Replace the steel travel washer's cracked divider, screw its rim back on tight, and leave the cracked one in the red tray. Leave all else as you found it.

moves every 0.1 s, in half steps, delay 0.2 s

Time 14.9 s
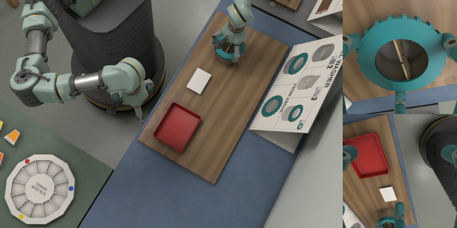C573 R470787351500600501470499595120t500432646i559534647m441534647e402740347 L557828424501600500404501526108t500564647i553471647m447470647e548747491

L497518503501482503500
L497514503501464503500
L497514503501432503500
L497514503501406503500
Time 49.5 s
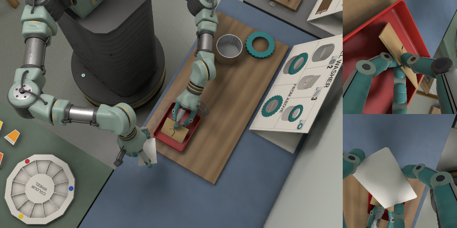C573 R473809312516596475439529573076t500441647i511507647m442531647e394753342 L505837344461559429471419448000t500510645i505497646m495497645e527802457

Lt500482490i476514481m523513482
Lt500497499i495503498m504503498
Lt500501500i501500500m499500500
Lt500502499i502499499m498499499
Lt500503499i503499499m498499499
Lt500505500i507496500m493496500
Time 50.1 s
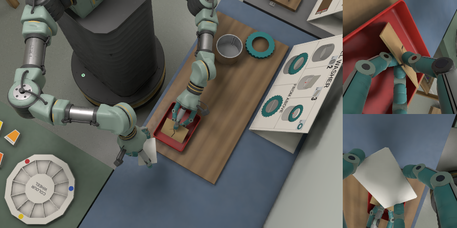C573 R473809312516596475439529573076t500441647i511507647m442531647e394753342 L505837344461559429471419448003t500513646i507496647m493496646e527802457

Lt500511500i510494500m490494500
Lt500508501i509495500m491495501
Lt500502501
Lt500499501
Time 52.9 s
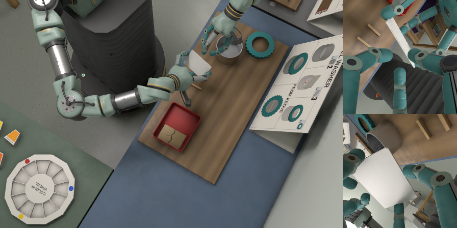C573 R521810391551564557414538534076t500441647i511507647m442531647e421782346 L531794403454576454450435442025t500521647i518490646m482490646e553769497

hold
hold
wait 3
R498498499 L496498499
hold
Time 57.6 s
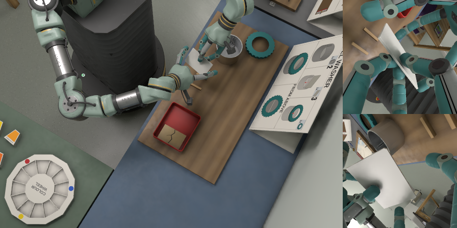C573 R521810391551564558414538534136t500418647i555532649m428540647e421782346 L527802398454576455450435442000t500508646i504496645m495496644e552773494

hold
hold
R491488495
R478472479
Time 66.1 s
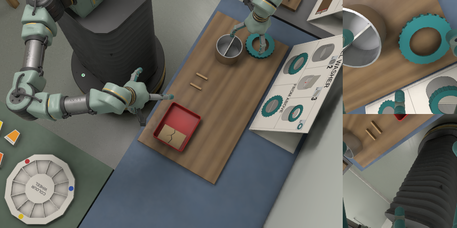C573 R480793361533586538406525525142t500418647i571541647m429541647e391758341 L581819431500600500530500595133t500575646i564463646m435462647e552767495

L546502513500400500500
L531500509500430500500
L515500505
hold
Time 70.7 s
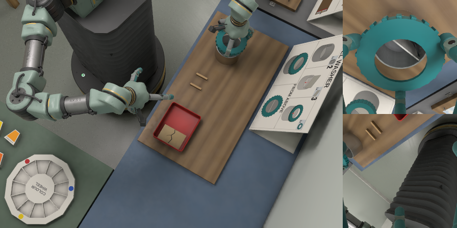C573 R480793361533586538406525525142t500418647i571541647m429541647e391758341 L557816424500600500433500574107t500564647i553471647m447471647e551776492

L489534507488502487500e495572513
L488546510485500484500e492592516
L492542510
L498526506
L503512499
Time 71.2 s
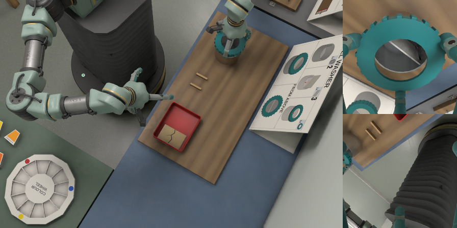C573 R480793361533586538406525525142t500418647i571541647m429541647e391758341 L555821424506600495434508574107t500564647i554471647m447471647e550787494

L506506496500500500500
L504504495503500503500i456528489m543525490
L503506497506500506500
L503508499509500510500
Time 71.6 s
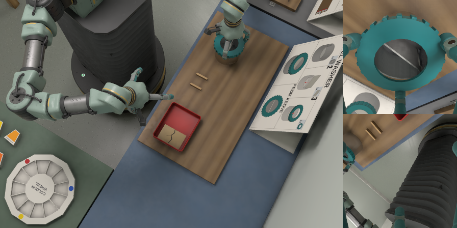C573 R480793361533586538406525525142t500418647i571541647m429541647e391758341 L556824424507600494433510574107t500564647i554471647m447471647e550789494

L503510499510500512500
L500510500509500510500e498486482
L500508500e499490491
hold
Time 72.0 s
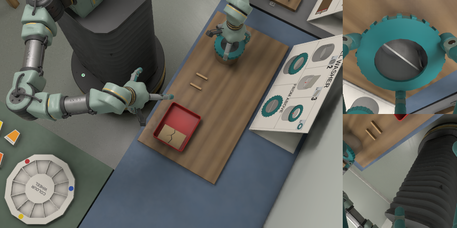C573 R480793361533586538406525525142t500418647i571541647m429541647e391758341 L557826424502600498433503574107t500564647i553471647m447471647e550788491

hold
Li457529489
hold
hold
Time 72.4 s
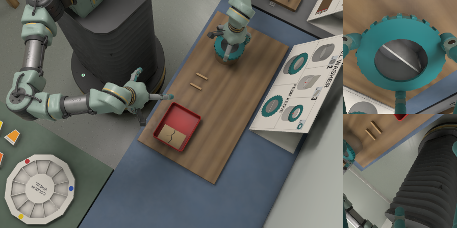C573 R479793361533586538406525525142t500418647i571541647m429541647e391758341 L557827423500600500433500574107t500564647i554471647m447471647e550786491

L499506504
L497510503497502501500
L497512503497516501500
L497514501498536499500
L497514501500566500500
L497514501500594500500
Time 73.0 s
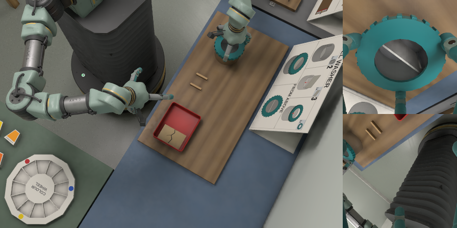C573 R479793361533586538407525525142t500418647i571541647m429541647e391758341 L557827423500600500438500578107t500564647i554471647m447471647e550786491

L497514503499620502500e506474506
L495514502497636501500e507468509
L495514502497646501500e507468511
L494514504499650502500e504474506
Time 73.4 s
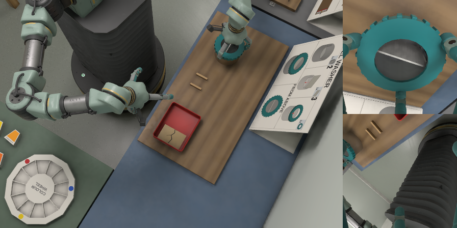C573 R479793361533586538407525525142t500418647i571541647m429541647e391758341 L556827423500600501479499598108t500564647i554471647m447471647e551782492

L496514505499652502500
L496514505499652502500i457529489m542525490
L496514505499652502500
L497514508499652502500
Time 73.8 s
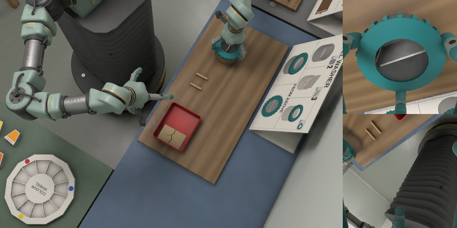C573 R479793361533586538406525525142t500418647i571541647m429541647e391758341 L556827423500600500555500584108t500565647i554472647m448472647e552776493

L497514508499652502500
L499514508500652500500m540524491
L500514506502652501500
L500512506502652501500
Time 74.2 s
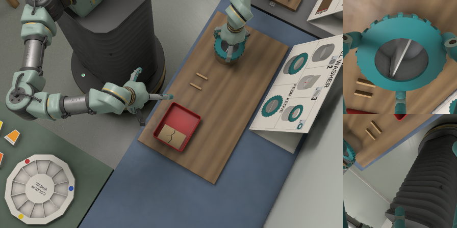C573 R479793361533586538407525525142t500418647i571541647m429541647e391758341 L556827423501600500600499508108t500565647i555472647m448472647e552771494

L502512507502650501500
L502512505502650501500
L502514505502652501500
L503512503502652501500
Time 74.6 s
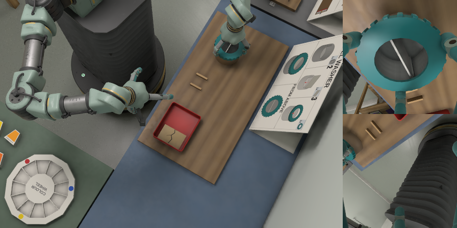C573 R479793361533586538407525525142t500418647i571541647m429541647e391758341 L556827424501600500581499441108t500565647i555472647m448471647e552766495

L503512503502652501500m540526491
L503512503502652501500
L502514501501652498500
L502514501501652498500
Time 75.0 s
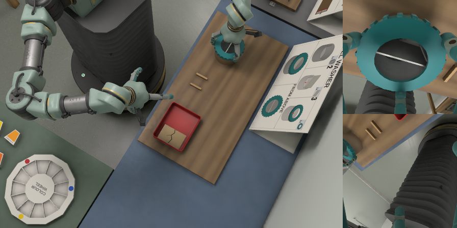C573 R479793361533586538406525525142t500418647i571541647m429541647e391758341 L556827424500600500504500400107t500565647i554472647m448472647e552762495

L500512500501652498500
L500512500503652499500
L501512498503652499500
L499514497501652498500
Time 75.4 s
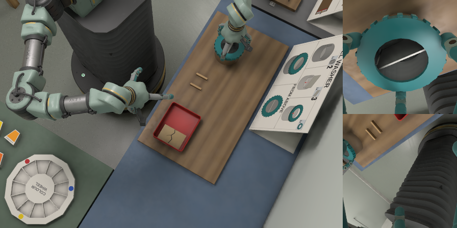C573 R479793361533586538406525525142t500418647i571541647m429541647e391758341 L557827424500600499438499422107t500565647i554472647m448472647e551759494

L498512499501652498500
L496514499501652498500t501463497m540525492e497500490
L496514499501652498500
L496514499500650500500
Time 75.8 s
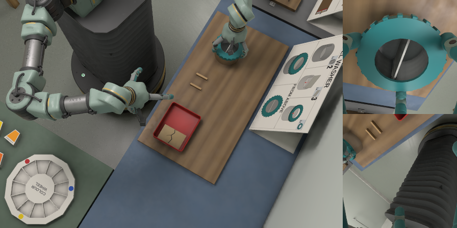C573 R479793361533586538406525525142t500418647i571541647m429541647e391758341 L557827424500600500400500490107t500565647i554472647m447472647e551756493

L496512501500638500500
L496512501500620500500
L495514502500590500500e491472484
L495514502498558499500e481442476
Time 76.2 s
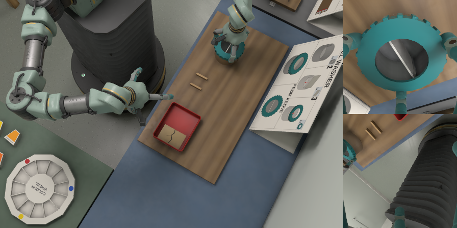C573 R479793361533586538407525525142t500418647i571541647m429541647e391758341 L557827423500600500427500569108t500565647i553472647m447472647e550755492

L496512505e479438475
hold
L498512506500504500500
hold
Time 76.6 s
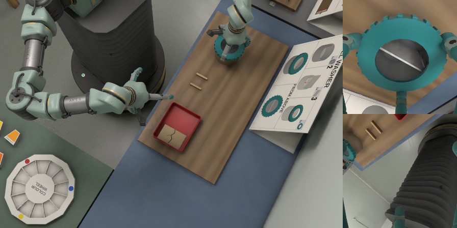C573 R479793361533586538407525525142t500418647i571541647m429541647e391758341 L557828423500600500446500584107t500565647i553472647m447472647e547745489

hold
Lt501463497i458530489m540524492
L498508506t500481501i478516499m521513499
L500498506498500499500t500501500i500500501m500500501e505512504
L499492508t500501500i501499500m499499500e506512506
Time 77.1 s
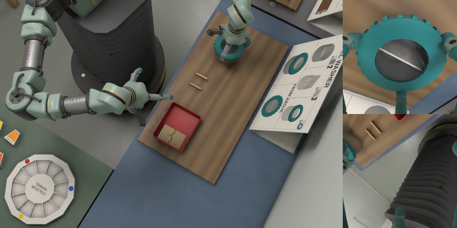C573 R479793361533586538407525525142t500418647i571541647m429541647e391758341 L557828423500600500446500584108t500565647i554472647m447472647e547745489

Lt500502500i502499500m498499500
L498494506498496499500t500503500i502499500m497499500
L497496503500492500500t500506500i505497500m494496500
L495496502500474500500i506495500m494495500
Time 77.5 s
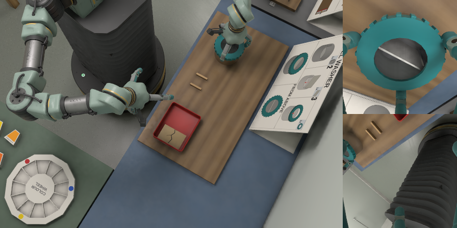C573 R480793361533586538406525525142t500418647i571541647m429541647e391758341 L557827424500600500446500584116t500569647i558469647m443470647e548745491

L496498501500450500500t500502500i504496500
L497498501500416500500t500499500i501498500m498497500
R499498502 L499500502500386500500
L501498504500364500500t500499500
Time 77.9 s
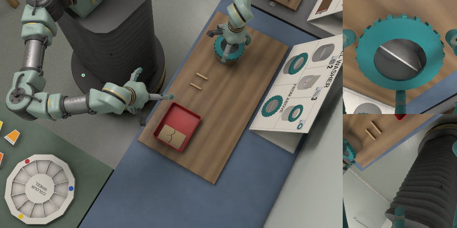C573 R479793361533586538407525525142t500418647i571541647m429541647e391758341 L556827424500600500429500571127t500572647i562465647m439466647e548746491

L501498504500354500500
L501498504498348499500
L499498504498348499500
L499498504498346499500
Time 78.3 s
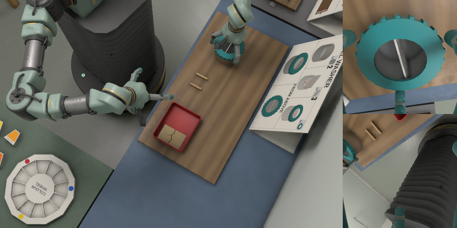C573 R480793361533586538406525525142t500418647i571541647m429541647e391758341 L557827424500600501400500504126t500571647i562465647m438465647e548746491

L497496503500346500500
L499498504500346500500
L499498504500346500500
L499498504500346500500e499504496
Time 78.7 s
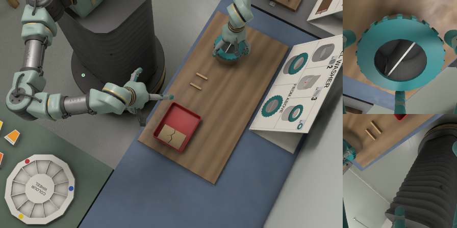C573 R479793361533586538406525525142t500418647i571541647m429541647e391758341 L556827424500600500430500429126t500571647i562465647m438465647e548747491

L497498503498346499500
L497498503500346500500
L497498503500346500500
L497498503500346500500
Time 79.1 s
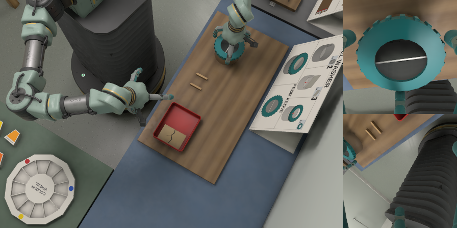C573 R479793361533586538406525525142t500418647i571541647m429541647e391758341 L556827424500600500505500400126t500571647i562465647m438465647e548748492

L497498501500346500500
L497498501500346500500
L497498501500348500500
L497496501500348500500
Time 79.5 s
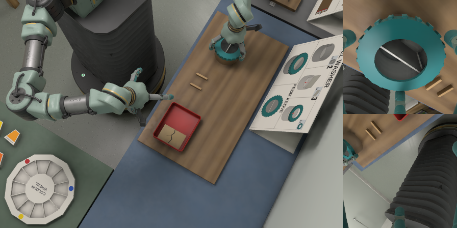C573 R479793361533586538406525525142t500418647i571541647m429541647e391758341 L556827424500600500577501436126t500571647i562465647m438465647e549749492

L497496501500348500500
L499498502500346500500
L500498500500346500500
L500498500500346500500
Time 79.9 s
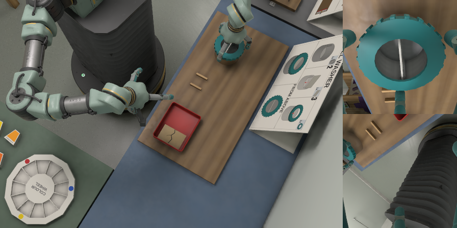C573 R479793361533586538406525525142t500418647i571541647m429541647e391758341 L556827424500600500599500513126t500571647i562465647m438465647e549751492

L500498500500346500500e500508494
L499498502500346500500
L501498503500346500500
L499498502500366500500
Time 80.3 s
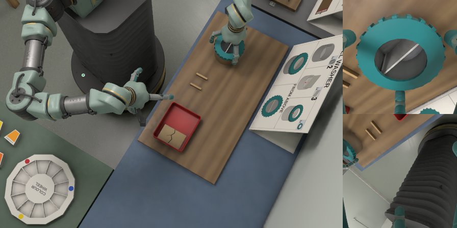C573 R480793361533586538406525525142t500418647i571541647m429541647e391758341 L556827423500600500549500587126t500571647i562465647m438465647e550752492

L499498502500400500500
L499498502500434500500
L499498502500454500500
L499498504500464500500
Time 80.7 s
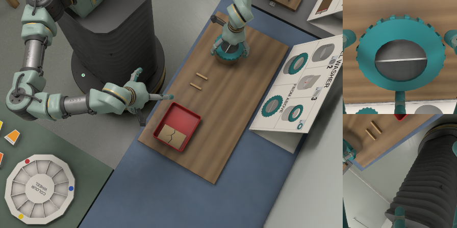C573 R480793361533586538406525525142t500418647i571541647m429541647e391758341 L556827423500600500496500600126t500571647i562465647m438465647e550753493

L499498504500466500500
L499496504500468500500
L499496502500468500500
L497498501500468500500e507544498
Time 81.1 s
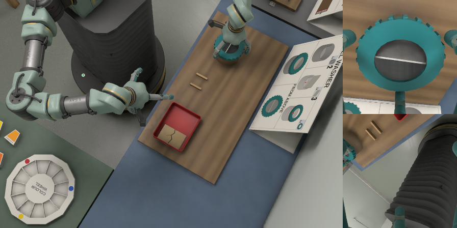C573 R479793361533586538406525525142t500418647i571541647m429541647e391758341 L556827424500600500477500597126t500571647i562465647m438465647e550754493

L497498501500466500500e512592507
Re506498500 L499498502500458500500e513636505
L502498505498452499500e503648497
L504498506498446499500e495638485
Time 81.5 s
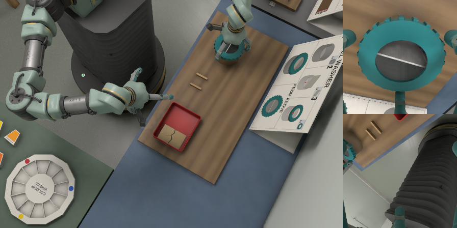C573 R479793361533586538406525525142t500418647i571541647m429541647e391758341 L556827423500600500460500591126t500571647i562465647m438465647e552764494

L502500505500446500500e487614483
L499498504500450500500
L499498504500462500500
hold
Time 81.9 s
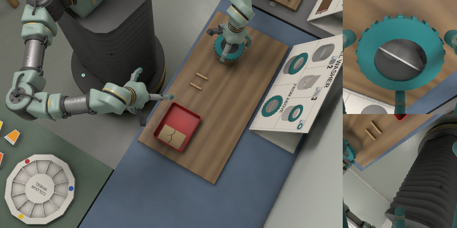C573 R480793361533586538406525525142t500418647i571541647m429541647e391758341 L556827424500600500436500576126t500571647i562465647m438465647e551783493

L499498502500490500500
hold
hold
hold
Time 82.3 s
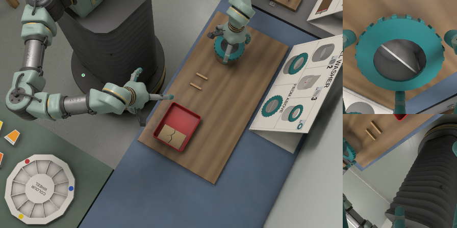C573 R480793361533586538406525525142t500418647i571541647m429541647e391758341 L556827424500600500430500572126t500571647i562465647m438465647e550786492

Lt500492500i493503500m506503500
Lt500488500i490505500m509505500
Li490505500m509505500
Lt500497500i492505499m509505499
Lt500498501i492505501m507504501
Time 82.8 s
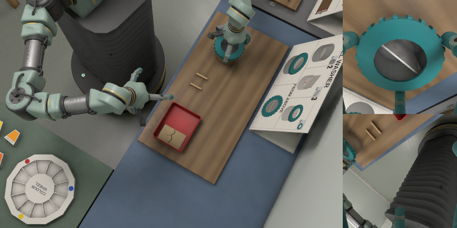C573 R479793361533586538406525525142t500418647i571541647m429541647e391758341 L556827424500600500430500572111t500564647i555468647m444468647e550786492

Lt500483501i474515499m525514499
Lt500467498i457524492m542523493
Lt500464496i454526489m546525490
Lm546525490
